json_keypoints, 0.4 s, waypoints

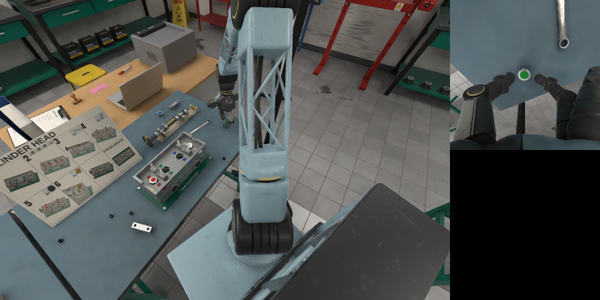R 599 -308 53, 1 1 -100, 97 -24 1, 39, tips 0 -32 176, 30 122 159, 0 30 178, -30 125 157. Base. Camera 0 157 780, 48 -37 -79, -61 -79 0
{"arm": {"points": [597.8, -309.4, 173.3, 570.0, -301.3, 53.2, 627.4, -315.4, 53.5], "thumb": [0.0, -32.4, 175.8], "index": [30.3, 122.2, 159.3], "middle": [0.0, 30.0, 178.2], "ring": [-30.3, 124.8, 156.9]}, "base": [0.0, 0.0, 0.000]}

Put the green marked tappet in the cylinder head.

{"arm": {"points": [596.7, -309.4, 151.2, 569.2, -301.4, 31.0, 626.3, -315.5, 31.4], "thumb": [0.0, -32.1, 175.8], "index": [30.3, 125.7, 155.8], "middle": [0.0, 29.9, 178.2], "ring": [-30.3, 124.3, 157.6]}}
